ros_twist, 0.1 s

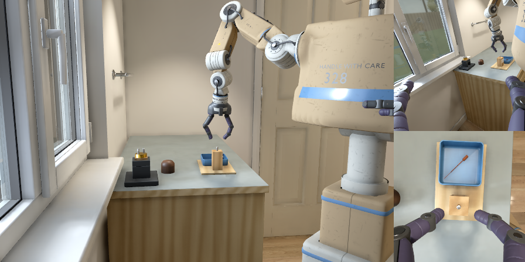R 33 -562 149, -15 -20 -97, -77 63 -1, 42, tips 0 -30 146, 0 29 146. L 270 106 322, 11 -99 -7, -98 -10 -18, 126, tips 0 75 146, 0 -74 147. Base. Camera 1037 348 389, -69 -71 -16, -72 70 0

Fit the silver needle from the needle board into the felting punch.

right_twist: {linear: {x: 0.000, y: 0.000, z: 0.000}, angular: {x: 0.00, y: 0.00, z: 0.00}}
right_gripper: {position: 0.042}
right_thumb: {thumb_x: 0.000, thumb_y: 0.000, thumb_z: 0.000}
right_index: {index_x: 0.000, index_y: 0.000, index_z: 0.000}
left_twist: {linear: {x: -0.003, y: 0.000, z: 0.001}, angular: {x: 0.00, y: 0.00, z: 0.00}}
left_gripper: {position: 0.126}
left_thumb: {thumb_x: 0.000, thumb_y: 0.000, thumb_z: 0.000}
left_index: {index_x: 0.000, index_y: 0.000, index_z: 0.000}
cmd_vel: {linear: {x: 0.000, y: 0.000}, angular: {z: 0.00}}
